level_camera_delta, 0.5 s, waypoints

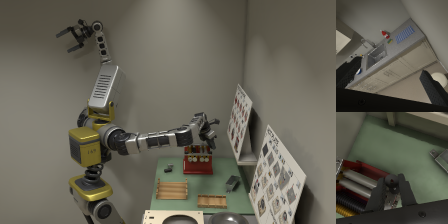R 248 776 1870, 37 90 23, 53 0 -85, 24. L -582 182 1952, -90 42 -10, 28 75 60, 110. Base. Camera 1806, 0 29 96, 100 1 0

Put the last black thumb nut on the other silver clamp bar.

R493496624501482500477 L500500500 B500500500
